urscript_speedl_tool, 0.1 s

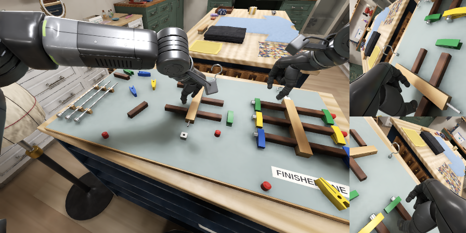R 310 273 373, 1 100 0, -4 0 100, 24, tips 15 20 124, 15 74 125, 6 43 75, -10 40 66, -21 39 60. L 43 312 392, -17 97 18, -71 0 -71, 19, tips 15 -23 124, 15 -70 125, 7 -44 73, -10 -41 66, -22 -40 58. Base. Camera 391, -2 72 70, 100 2 0

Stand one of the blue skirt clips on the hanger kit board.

speedl(in_tool([0.000, 0.000, 0.000, 0.00, 0.00, 0.00]), a=5) # right
rq_move(191) # right
set_thumb([0.000, 0.000, 0.000]) # right
set_index([0.000, 0.000, 0.000]) # right
set_middle([0.000, 0.000, 0.000]) # right
set_ring([0.000, 0.000, 0.000]) # right
set_little([0.000, 0.000, 0.000]) # right
speedl(in_tool([-0.259, 0.001, 0.080, 0.22, -0.45, 0.71]), a=5) # left
rq_move(206) # left
set_thumb([0.000, 0.000, 0.000]) # left
set_index([0.000, 0.000, 0.000]) # left
set_middle([0.000, 0.000, 0.000]) # left
set_ring([0.000, 0.000, 0.000]) # left
set_little([0.000, 0.000, 0.000]) # left
set_base([0.000, 0.000, 0.00])
